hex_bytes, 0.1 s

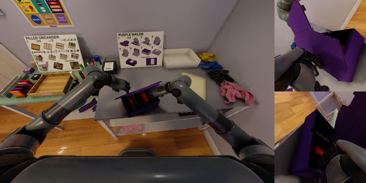R 122 529 359, 0 94 33, -100 0 0, 5, tips 12 31 124, 24 48 122, 6 56 124, -14 63 120. L -103 482 375, 1 94 34, -100 -1 4, 40, tips 17 -22 124, 27 -83 125, 6 -72 124, -15 -72 121. Base. Head 0 53. Camera 591, 0 80 61, 100 0 0

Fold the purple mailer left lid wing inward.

7FB80D7FE800800800FFF81B8077F58008008008008008007FF80D7FC7C881A7E38008008008B880080080080581C801800800800800800800800800800800800
